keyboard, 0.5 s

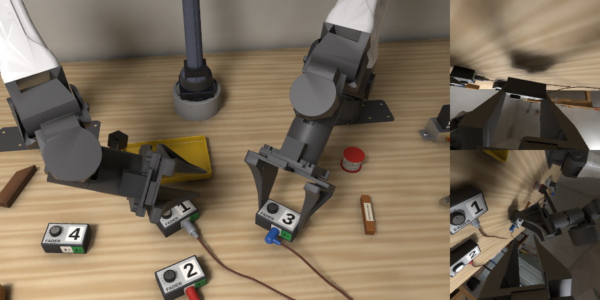R -43 479 401, 92 38 5, 28 -75 60, 32. L 89 549 394, -39 68 -62, 82 -4 -56, 64. Camera 593, 0 72 70, 100 0 0

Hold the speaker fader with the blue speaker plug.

R> d4 r2 s2 L> d6 r25 w8 k18 e27 l3 x10
